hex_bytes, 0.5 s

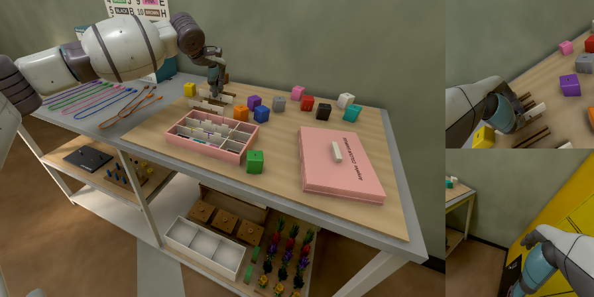R 704 130 -84, 0 100 0, 64 0 77, 119, tips 21 -14 152, 30 130 154, 6 130 155. L -25 323 748, 3 100 6, -44 6 -90, 0, tips 21 -48 153, 29 -66 154, 6 -67 154. Base. Head 40 39. Camera 378, 0 63 78, 100 0 0

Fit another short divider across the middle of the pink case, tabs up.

8008008008008008000008008008008008008008008008008B89655CC7E7827B11FFF800800800800800800800800800800800800800800
